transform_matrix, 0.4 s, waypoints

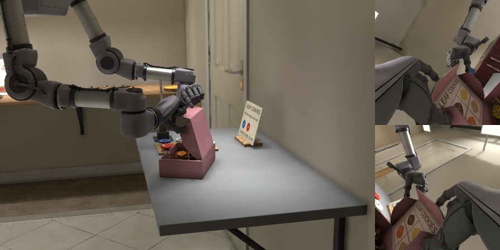R 499 -83 965, 60 60 -53, 4 64 77, 39, tips 14 8 124, 24 81 126, 5 43 71, -11 40 63, -27 38 57. L 519 72 965, 43 -73 -53, 12 63 -77, 39, tips 14 -8 124, 23 -80 126, 5 -43 72, -11 -40 64, -27 -38 57. Base. Camera 687 -1437 1247, -13 97 -21, 99 12 -3
right matrix: -0.796 0.038 0.604 0.499 0.482 0.642 0.596 -0.083 -0.365 0.766 -0.530 0.965; gripper: 0.039; thumb: 0.014 0.008 0.124; index: 0.024 0.081 0.126; middle: 0.005 0.043 0.071; ring: -0.011 0.040 0.063; little: -0.027 0.038 0.057
left matrix: -0.893 0.118 0.434 0.519 -0.270 0.632 -0.727 0.072 -0.360 -0.766 -0.532 0.965; gripper: 0.039; thumb: 0.014 -0.008 0.124; index: 0.023 -0.080 0.126; middle: 0.005 -0.043 0.072; ring: -0.011 -0.040 0.064; little: -0.027 -0.038 0.057
base: 0.000 0.000 0.000

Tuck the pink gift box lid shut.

right matrix: -0.819 -0.143 0.556 0.470 0.319 0.693 0.647 -0.079 -0.477 0.707 -0.522 0.944; gripper: 0.020; thumb: 0.015 0.015 0.124; index: 0.023 0.076 0.126; middle: 0.005 0.043 0.067; ring: -0.011 0.041 0.060; little: -0.027 0.039 0.055
left matrix: -0.872 0.310 0.379 0.489 -0.104 0.638 -0.763 0.074 -0.479 -0.705 -0.524 0.944; gripper: 0.035; thumb: 0.015 -0.012 0.124; index: 0.023 -0.079 0.126; middle: 0.005 -0.043 0.069; ring: -0.011 -0.041 0.061; little: -0.027 -0.039 0.055
